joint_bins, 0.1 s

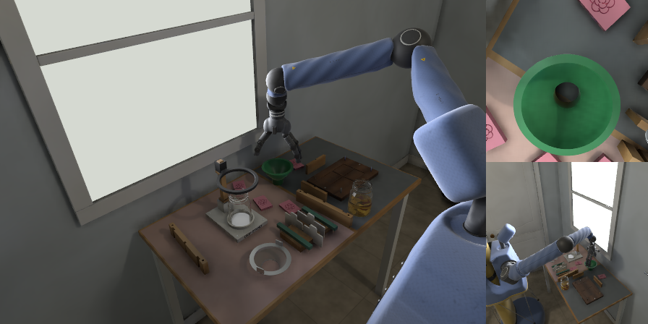R joints 128 23 -131 88 -68 35 -67, 863 -187 140, 1 -1 -100, -80 -60 0, 152, tips 0 -92 176, 15 90 178, -15 91 178. Torso joints 463. Base. Camera -103 580 880, 72 -44 -53, -56 -83 -7

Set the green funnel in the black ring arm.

127 129 129 130 129 126 129 255 128 130 129 128 127 129 128 126 129 128 128 128 128
